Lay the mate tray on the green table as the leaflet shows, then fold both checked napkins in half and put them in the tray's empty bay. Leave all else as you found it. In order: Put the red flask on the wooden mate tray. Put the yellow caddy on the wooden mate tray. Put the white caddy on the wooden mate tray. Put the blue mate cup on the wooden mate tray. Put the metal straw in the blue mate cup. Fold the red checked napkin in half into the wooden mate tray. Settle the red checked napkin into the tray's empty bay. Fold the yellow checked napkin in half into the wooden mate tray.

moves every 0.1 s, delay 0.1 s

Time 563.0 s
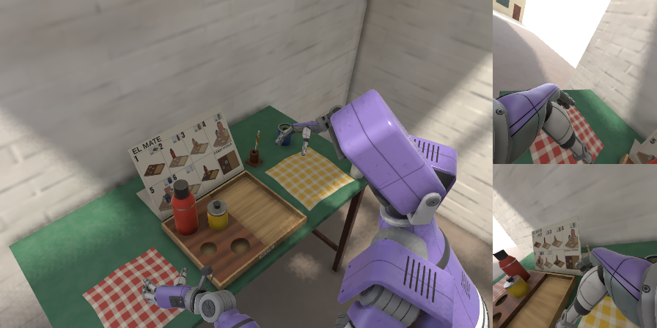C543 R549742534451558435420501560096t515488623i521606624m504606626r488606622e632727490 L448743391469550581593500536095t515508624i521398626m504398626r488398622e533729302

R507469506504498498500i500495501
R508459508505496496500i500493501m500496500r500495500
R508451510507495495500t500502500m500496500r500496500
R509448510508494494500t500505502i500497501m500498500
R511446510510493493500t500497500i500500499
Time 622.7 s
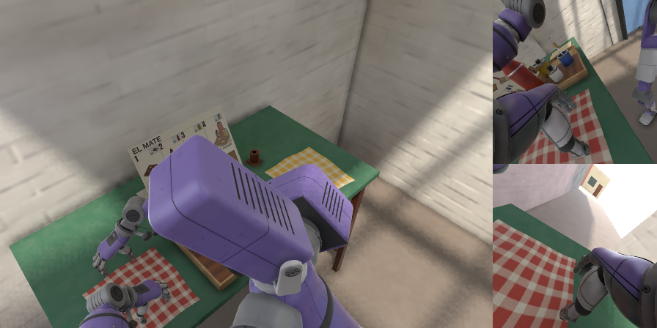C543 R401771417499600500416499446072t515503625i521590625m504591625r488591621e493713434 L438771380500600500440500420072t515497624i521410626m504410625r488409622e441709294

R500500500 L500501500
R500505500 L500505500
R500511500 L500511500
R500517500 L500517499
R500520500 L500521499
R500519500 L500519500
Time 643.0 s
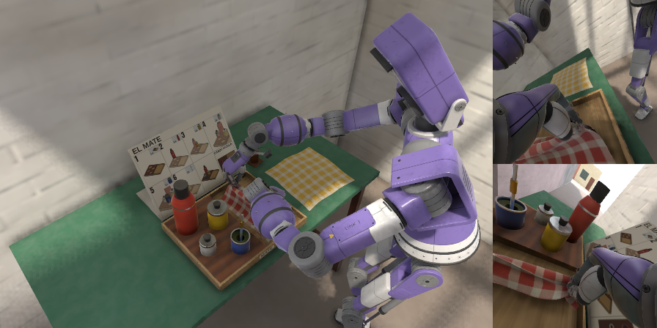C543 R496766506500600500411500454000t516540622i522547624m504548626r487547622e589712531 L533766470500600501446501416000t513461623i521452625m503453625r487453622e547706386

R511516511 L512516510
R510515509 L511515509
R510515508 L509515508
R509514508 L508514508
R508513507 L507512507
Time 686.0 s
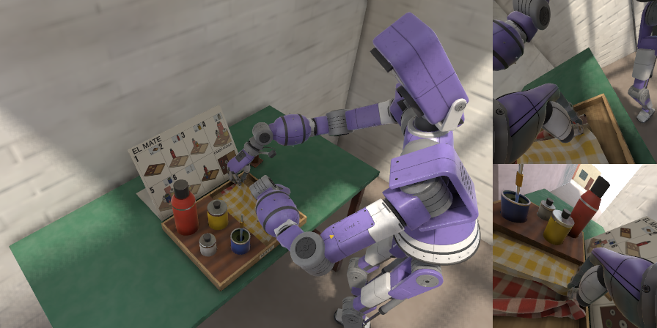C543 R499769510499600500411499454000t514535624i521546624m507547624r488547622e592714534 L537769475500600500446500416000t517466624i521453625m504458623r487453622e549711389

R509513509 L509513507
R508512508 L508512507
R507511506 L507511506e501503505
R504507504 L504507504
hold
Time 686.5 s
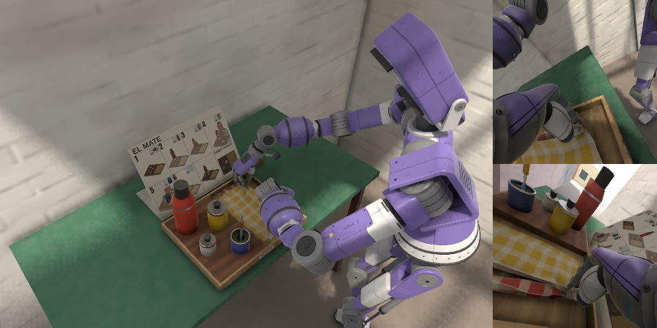C543 R503775514499600500411499454000t514535624i521546624m507547624r488547622e596716535 L541775478500600500446500416000t517466624i521453625m504458623r487453622e550713392

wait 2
R500499500t504531486i498484492m498493496r499502500 Lt502470486i498517491m501502498r500498500
Rt502513495i500501499m497505500r499508500 L501499500t500486494i500500498m500489501r500492500
R501499501t501492500i500520501m497521501r499526502 L501498500t499507500i500480501m500478502r499475502
R501498501t501484501i500525501m498525502r500527501 Lt498516501i500476501m500476502r499476500
Rt500479502i499522500m498520500r501518499 L500498501t498521502i499481500m500483501r501483500
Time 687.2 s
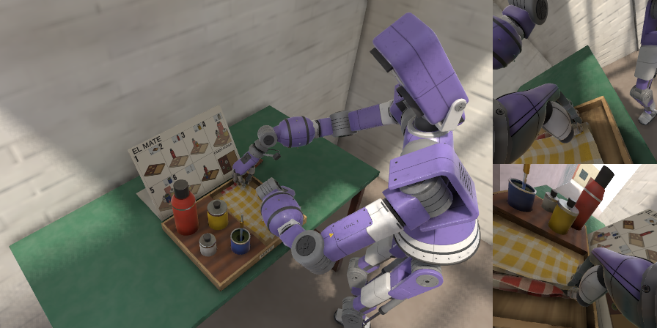C543 R503775514499600500411499454008t515535623i521557625m505559625r486564623e596716536 L542774478500600500446500416008t516465622i521442625m504442624r487437623e550713392

R500499500t500488501i500513500m499510500 Lt499512501i500488500m500487500r501493499
R500499500i500505500 L501498501t500503500i500495500m500493500
R501498500
R501498501 L500499500
R501498501 L500498500
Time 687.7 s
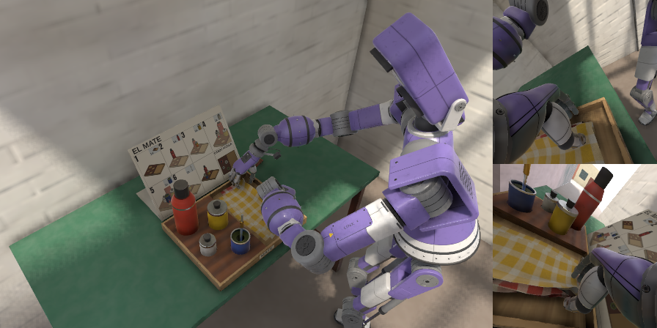C543 R503774514499600500411499454041t515519624i521575625m504574625r488575621e597716536 L542774479500600500446500416040t515481624i521426625m504426625r487426622e550713392

R501493500t500501500 L501493501
R501485500 L501487501
R501477501 L501481501
R501472501 L501477501
R505465497501500500500 L500471502
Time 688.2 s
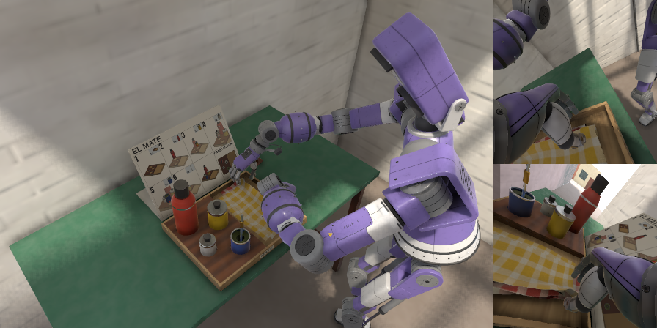C543 R504766515499600500411499454040t515519624i521575625m504574625r488575621e598714540 L542767479500600500447500416040t515481624i521426625m504426625r487426622e548710391

R511460492503501501500 L499466505
R521460484505504502500 L495467519499500498500
R528462480506505503500 L493471530498501497500
R524461488501501500500 L497471520498501497500
R514460500495497497500 L506469501e492485501
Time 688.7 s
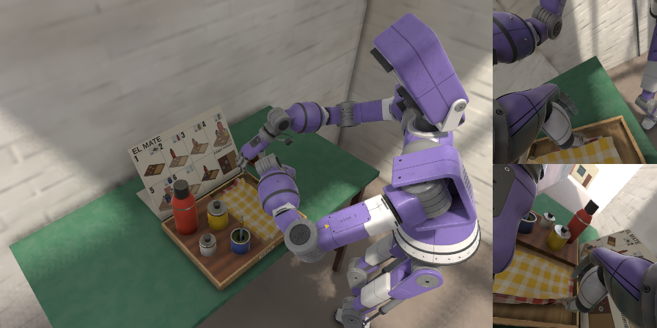C543 R513746508496600507409499458040t515520624i521575625m504574625r488575621e603711547 L540751488503600499446500416040t515481624i521426625m504426625r487426622e543704400

R508466503494496497500 L516471482
R506477502496496497500 L525475472501500501500
R504488502 L528478472501500502500
L525480477501500502500
R500499501 L519485484
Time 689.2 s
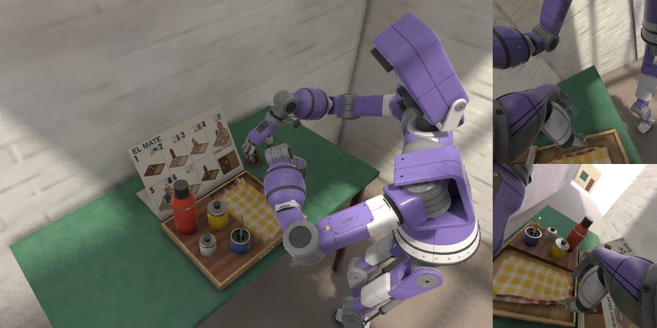C543 R517733509500600500411500453040t515520624i521575625m504574625r488575621e603706550 L551736478501600500446500416040t515481624i521426625m504426625r487426622e543699386

L513489490500500500500
L507494496
L502498499
hold
hold
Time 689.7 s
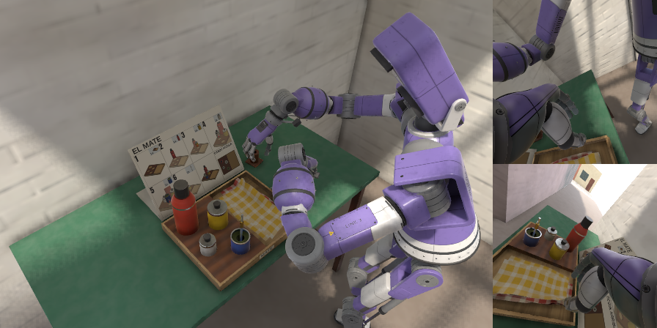C543 R517732509500600500411500454040t515520624i521575625m504574625r488575621e603706550 L556732474500600500446500416040t515481624i521426625m504426625r487426622e543698383

hold
hold
R499500499
hold
hold
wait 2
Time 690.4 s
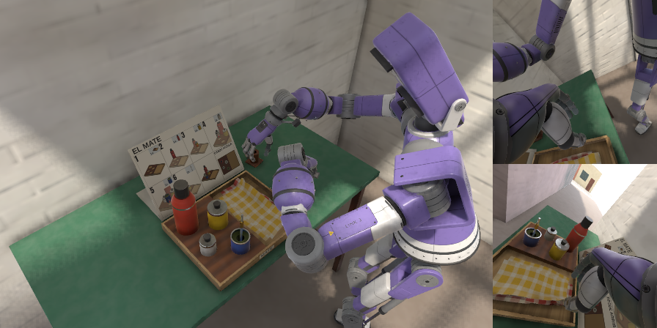C543 R517732509500600500411500453040t515520624i521575625m504574625r488575621e602706550 L556732474500600500446500416040t515481624i521426625m504426625r487426622e543698383

hold
hold
hold
hold
hold
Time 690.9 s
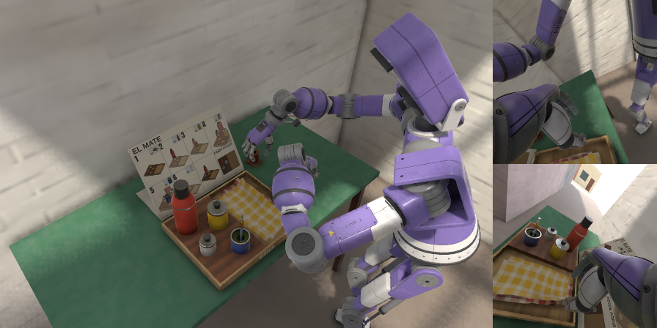C543 R517732509500600500411500454040t515520624i521575625m504574625r488575621e602706550 L556732474500600500446500416040t515481624i521426625m504426625r487426622e543698383

done
